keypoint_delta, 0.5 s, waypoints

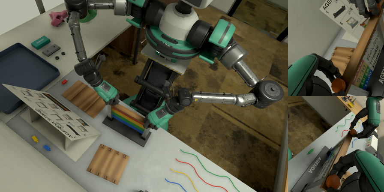R -48 762 436, -1 100 1, 91 1 -41, 22, tips 15 27 124, 24 64 125, 6 65 125, -9 41 58, -21 41 52. L 158 763 327, 2 100 0, 88 -1 47, 22, tips 15 -28 124, 24 -65 125, 6 -65 125, -10 -41 57, -21 -40 52. Base. Camera 990, 13 84 52, 99 -16 0

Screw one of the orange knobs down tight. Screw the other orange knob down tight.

R500499501530501508471500491t502518495i498491497m500492497r499501499l500501499 L501499498484501472506500528t501484495i499508498m500507497r499499499l500499499 B500500500
